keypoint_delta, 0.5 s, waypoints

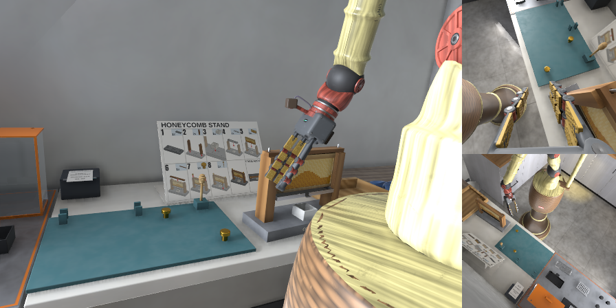R 136 222 701, -47 88 -6, -14 0 99, 50. Base. Camera 1272, 2 24 97, 100 -7 0

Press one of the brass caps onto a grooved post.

R423639506435465529466465530 B500500500
